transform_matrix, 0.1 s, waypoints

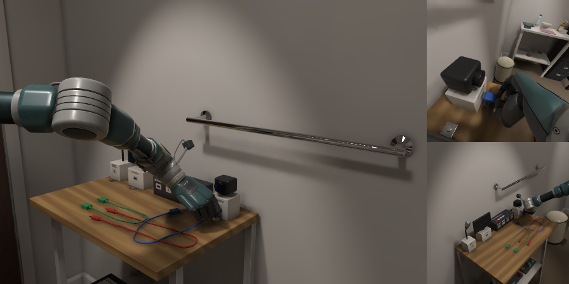R 586 -516 23, 46 -10 -88, -20 -98 1, 0, tips 16 39 104, 19 56 108, 7 43 68, -10 41 60, -21 40 54. Base. Camera -177 -1005 441, 82 52 -22, 54 -84 1
matrix: 0.868 -0.199 0.456 0.586 -0.172 -0.980 -0.099 -0.516 0.467 0.008 -0.884 0.023; gripper: 0.000; thumb: 0.016 0.039 0.104; index: 0.019 0.056 0.108; middle: 0.007 0.043 0.068; ring: -0.010 0.041 0.060; little: -0.021 0.040 0.054
base: 0.000 0.000 0.000

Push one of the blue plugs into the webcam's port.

matrix: 0.858 -0.224 0.461 0.603 -0.197 -0.975 -0.108 -0.512 0.474 0.002 -0.881 0.027; thumb: 0.018 0.038 0.105; index: 0.020 0.052 0.105; middle: 0.006 0.043 0.068; ring: -0.010 0.040 0.060; little: -0.021 0.040 0.055
